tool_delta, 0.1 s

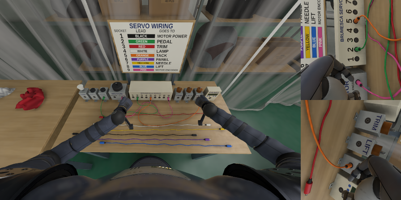R 400 611 407, 75 55 37, -58 28 77, 11, tips 15 28 124, 15 65 126, 6 43 74, -10 40 66, -21 39 59. L -188 603 389, -52 70 49, -64 6 -76, 11, tips 15 -28 124, 15 -65 126, 6 -43 74, -10 -40 66, -21 -39 60. Base. Head 0 54. Camera 698, 0 81 58, 100 0 0

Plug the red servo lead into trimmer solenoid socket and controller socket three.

R502489504507506517501t500500500i500500500m500501500r500500499l500500500 L486532513488499488500t499500500i500500500m500500500r500500499l501500500
